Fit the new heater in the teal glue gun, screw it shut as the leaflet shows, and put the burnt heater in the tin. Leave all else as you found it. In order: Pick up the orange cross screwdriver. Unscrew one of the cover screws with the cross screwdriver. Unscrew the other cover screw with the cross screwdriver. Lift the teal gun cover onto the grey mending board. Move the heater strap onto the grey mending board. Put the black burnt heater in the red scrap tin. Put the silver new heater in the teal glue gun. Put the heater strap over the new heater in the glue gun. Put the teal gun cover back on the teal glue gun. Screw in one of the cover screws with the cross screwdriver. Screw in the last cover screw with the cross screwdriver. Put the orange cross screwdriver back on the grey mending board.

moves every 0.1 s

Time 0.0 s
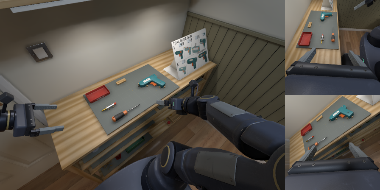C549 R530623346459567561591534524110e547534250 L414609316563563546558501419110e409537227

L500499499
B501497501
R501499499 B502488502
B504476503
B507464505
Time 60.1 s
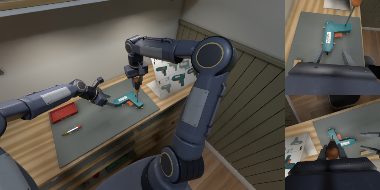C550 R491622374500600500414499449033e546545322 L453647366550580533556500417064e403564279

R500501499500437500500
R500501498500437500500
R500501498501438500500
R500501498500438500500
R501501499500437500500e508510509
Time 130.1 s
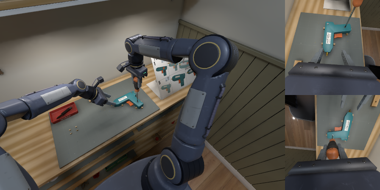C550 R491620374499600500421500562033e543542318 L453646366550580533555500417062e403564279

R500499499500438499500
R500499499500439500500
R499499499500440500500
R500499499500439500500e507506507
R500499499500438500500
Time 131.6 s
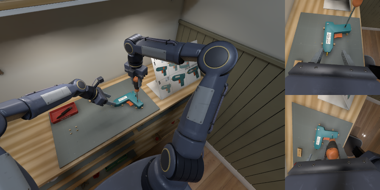C550 R491621374500600500589500454033e553551327 L453646366550580533555500417062e403564279

R500500499500439500500
R500499499500439501500
R500499498500443501500
R500499498500463500500
hold
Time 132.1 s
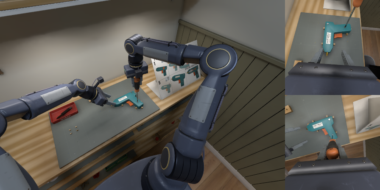C550 R491621373500600500592500539033e556555331 L453646366550580533555500417062e403564279

R499499499500498500500
hold
hold
R500501499
R500504499501504500500
R500504499501525500500e499499500
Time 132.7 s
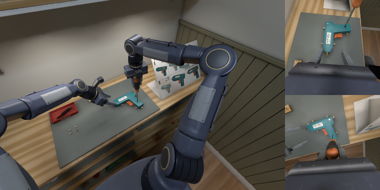C550 R491621374500600500593500537033e556555331 L453646366550580533555500417062e403564279

R500502498500547500500e496496497
R500501499499560500500
R500501499500562500500
R500501499500562500500
R500501499500562500500
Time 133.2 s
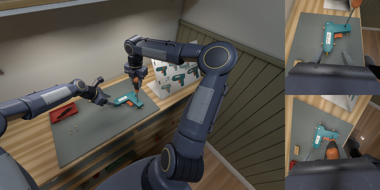C550 R491621374500600500582500443033e553551327 L453646366550580533555500417062e403564279

R500501499500562500500
R500501498500561500500
R500501498500561500500e495495496
R500501499500563500500
R501501499500563500500
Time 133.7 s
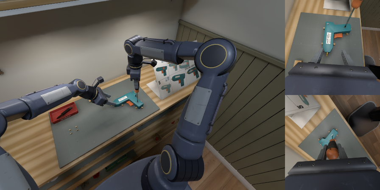C550 R491622374500600500486500401033e549547324 L453646366550580533555500417062e403564279

R501501499500563500500
R501501498500563500500
R500501498500561500500
R500501498500562500500
R500501499500562500500e495498498
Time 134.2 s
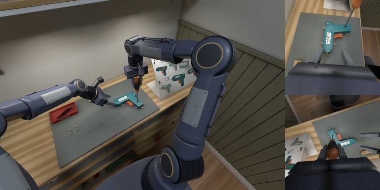C550 R491622374500600500404500471033e545544320 L453646366550580533555500417062e403565279

R501501499500561500500
R501501499500562500500
R501501498500562500500
R500501498500563500500
R500501498500562500500
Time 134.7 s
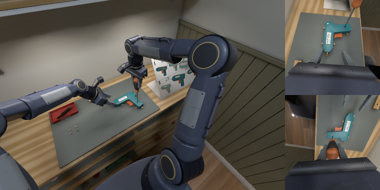C550 R491622374500600500432500574033e542542318 L453646366550580533555500417062e403564279

R500501498500557500500
R500498498500534500500
R500496499499506500500
R501496499499475500500
R501497499500452500500e507504506
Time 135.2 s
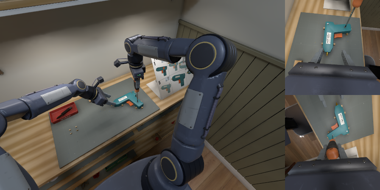C550 R491621374500600500462500593033e541541317 L453646366550580533555500417062e403564279

R500499499501442500500
R500499499500440500500
R500499499500440500500
R500499499500438500500
R500499499500440500500
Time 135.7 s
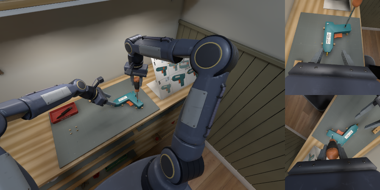C550 R491621374500600500400500510033e545543319 L453646366550580533555500417062e403564279

R500499499500440500500
R500499499500439500500e507507508
R500499499500440500500
R500499499500440500500
R499499498501440500500
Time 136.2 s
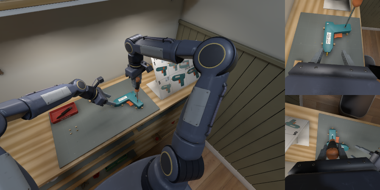C550 R491621374500600499445499416033e548545322 L453646366550580533555500417062e403564279

R499499498501438500500
R500499499500439500500e507509509
R500499499500438500500
R500499499500438500500
R499499498501440500500
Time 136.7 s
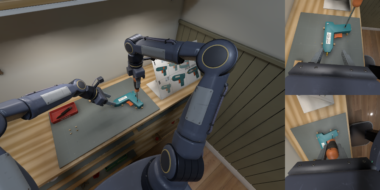C550 R491621374500600500551500414033e551549325 L453646366550580533555500417062e403564279

R499499498501439500500
R500499498500439500500e508511510
R500499498500439500500
R501499499500440500500
R500500499500443500500
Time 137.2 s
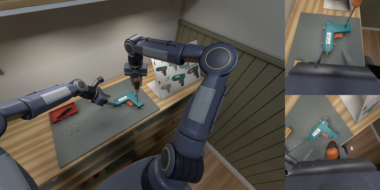C550 R491621374500600500600500507033e555553329 L453646366550580533555500417062e403564279

R500502499500463500500
R500504499500491500500
R500503498500523500500e498499500
R500502498500547500500
R500501498500560500500
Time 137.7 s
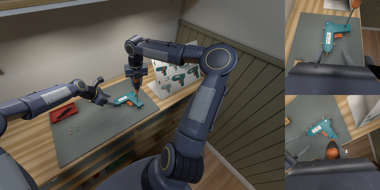C550 R491622374500600500600500506033e555554330 L453646366550580533555500417062e403564279

R499501499500562500500
R499501499500562500500
R500501499500563500500e493494496
R500501499500562500500
R500501499500562500500
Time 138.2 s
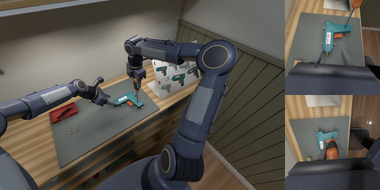C550 R491622374500600500549500413033e551549326 L453646366550580533555500417062e403564279

R500501499500562500500
R501501499500562500500
R501501499500562501500
R501501499500562500500
R500501499500562500500e494497498
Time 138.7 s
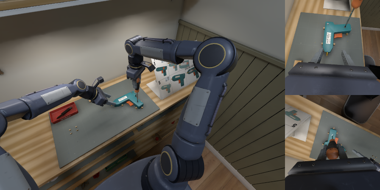C550 R491622374500600500444500417033e547545322 L453646366550580533555500417062e403565279

R500501499500563500500
R500501498500563500500
R500501498500563500500
R500501498500564500500
R500501499500563500500
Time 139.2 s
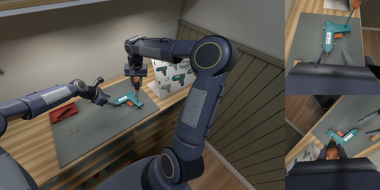C550 R491622374500600500401500515033e544543320 L453646366550580533555500417062e403565279

R500501499500562500500
R501501499500564500500
R501501498500563501500e496499498
R500501498500559500500
R500501498500537500500
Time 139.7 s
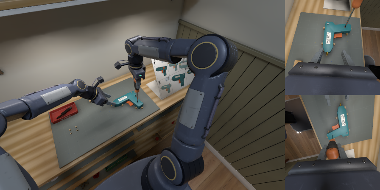C550 R491622374500600500468500595033e541541317 L453646366550580533555500417062e403564279

R500501499500516500500
hold
hold
R500498499500498500500
R500496498500491500500
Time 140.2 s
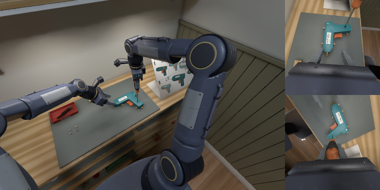C550 R491622374500600500479500598033e541541317 L453646366550580533555500417062e403564279

R500496498500471500500
R500497499500452500500
R501498500500441500500
R500499499500439500500
R500499499500440500500
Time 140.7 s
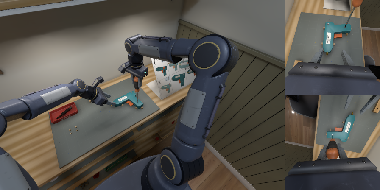C550 R491621374500600500414500551033e543542318 L453646366550580533555500417062e403564279

R500499499500440500500
R500499499500438500500e507506509
R500499499500439499500
R500499499500440500500
R499499499500440500500
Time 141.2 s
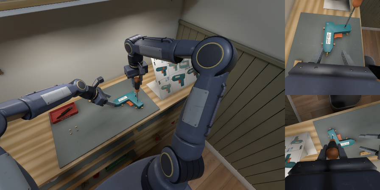C550 R491621374500600500415500447033e546544321 L453646366550580533555500417062e403564279

R500499498500439500500
R500499499501438500500
R500499499500438500500e508508508
R499499499500439500500
R500499499500440500500
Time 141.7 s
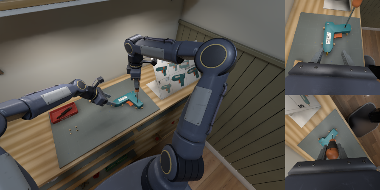C550 R491621374500600500510500401033e550547324 L453646366550580533555500417062e403564279

R500499498501440500500
R500500498501440500500
R500499498500438500500e508511510
R500499499500439500500
R500499499500440500500
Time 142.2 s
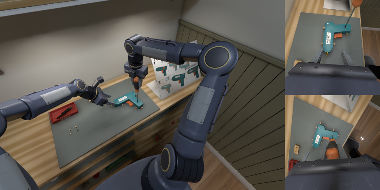C550 R491621374500600500593500464033e554551328 L453646366550580533555500417062e403564279

R500499498500439500500
R500499498500443500500
R500499499500464500500
R500499499
R499499498500498500500
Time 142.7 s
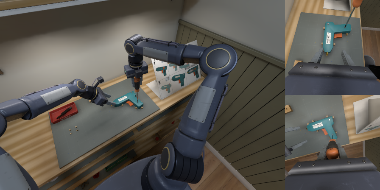C550 R491621374500600500592500539033e556555330 L453646366550580533555500417062e403564279

hold
hold
R500502499
R500504499500502500500
R500503499500515500500
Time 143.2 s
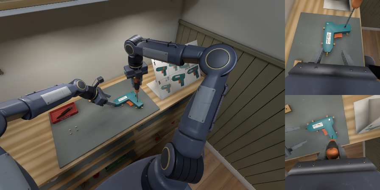C550 R491621374500600500593500538033e556555331 L453646366550580533555500417062e403564279

R500502498500529500500e498499499
R500502499500537500500
R500501499500538500500
R500501499500538500500
R500501499500537500500
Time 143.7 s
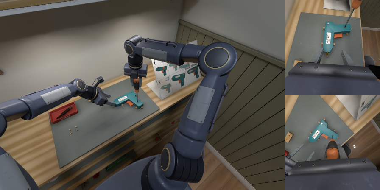C550 R491622374500600500598500479033e554552329 L453646366550580533555500417062e403564279

R500501499500538500500
R500501499500538500500
R500501499500538500500
R500501499500538500500
R500501499500539500500
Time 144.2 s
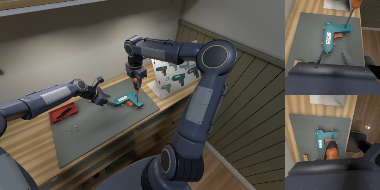C550 R491622374500600500563500422033e551549326 L453646366550580533555500417062e403564279

R501501499500539500500e498498499
R501501499500537501500
R501501499500538500500
R500501499500539500500
R500501499500539500500
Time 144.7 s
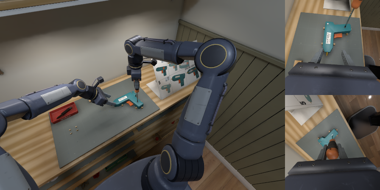C550 R491622374500600500500500400033e549547324 L453646366550580533555500417062e403564279

R500501499500539500500
R500501499500539500500
R500501499500539500500
R501501499500537500500
R501501499500529500500
